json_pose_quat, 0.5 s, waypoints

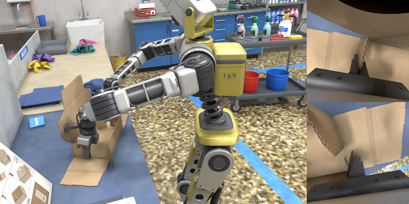R 444 -164 23, -1 -1 -100, -1 -100 1, 0. L 509 115 16, 18 0 -98, -2 -100 0, 2. Base. Camera 89 1034 703, 12 -90 -42, -99 -11 -5
{"right": {"position": [0.444, -0.164, 0.023], "rotation": [0.003, 1.000, -0.007, -0.003], "gripper": 0.000}, "left": {"position": [0.509, 0.115, 0.016], "rotation": [0.000, 0.996, -0.008, 0.092], "gripper": 0.002}, "base": [0.000, 0.000, 0.000]}

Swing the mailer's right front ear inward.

{"right": {"position": [0.431, -0.080, 0.022], "rotation": [0.004, 1.000, -0.007, -0.001]}, "left": {"position": [0.509, 0.115, 0.008], "rotation": [0.000, 0.995, -0.010, 0.098], "gripper": 0.000}}
